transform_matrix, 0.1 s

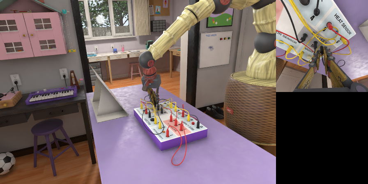R 629 -59 99, -18 -35 -92, 86 -51 2, 10. Base. Camera 799 846 490, -8 -94 -34, -99 10 -6
matrix: 0.477 0.860 -0.181 0.629 0.788 -0.510 -0.346 -0.059 -0.390 0.022 -0.920 0.099; gripper: 0.010
base: 0.000 0.000 0.000

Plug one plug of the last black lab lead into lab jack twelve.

matrix: 0.477 0.860 -0.183 0.629 0.788 -0.511 -0.344 -0.060 -0.389 0.020 -0.921 0.101; gripper: 0.006
